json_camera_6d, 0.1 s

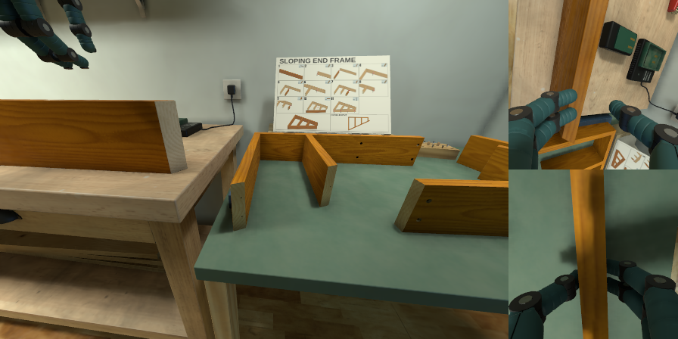R 595 55 275, 13 90 42, -6 43 -90, 16, tips 0 -16 145, 12 17 146, -12 17 146. L -274 -187 263, -1 55 83, -10 -83 55, 35, tips 0 27 145, 12 -26 146, -12 -26 147. Base. Head 0 25. Camera 236, 0 -91 -42
{"right": {"position": [0.595, 0.055, 0.275], "rotation": [0.989, -0.096, -0.108, -0.058, 0.427, -0.902], "gripper": 0.016, "thumb": [0.000, -0.016, 0.145], "index": [0.012, 0.017, 0.146], "middle": [-0.012, 0.017, 0.146]}, "left": {"position": [-0.274, -0.187, 0.263], "rotation": [-0.995, 0.076, -0.065, -0.099, -0.831, 0.548], "gripper": 0.035, "thumb": [0.000, 0.027, 0.145], "index": [0.012, -0.026, 0.146], "middle": [-0.012, -0.026, 0.147]}, "base": [0.000, 0.000, 0.000], "head": [0.000, 0.435]}

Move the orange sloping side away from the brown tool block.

{"right": {"position": [0.595, 0.053, 0.274], "rotation": [0.989, -0.096, -0.108, -0.057, 0.428, -0.902], "gripper": 0.000, "thumb": [0.000, 0.017, 0.124], "index": [0.012, -0.011, 0.133], "middle": [-0.012, -0.009, 0.133]}, "left": {"position": [-0.274, -0.187, 0.263], "rotation": [-0.995, 0.076, -0.065, -0.099, -0.831, 0.547], "gripper": 0.035, "thumb": [0.000, 0.026, 0.145], "index": [0.012, -0.027, 0.146], "middle": [-0.012, -0.026, 0.146]}, "base": [0.000, 0.000, 0.000], "head": [0.000, 0.434]}
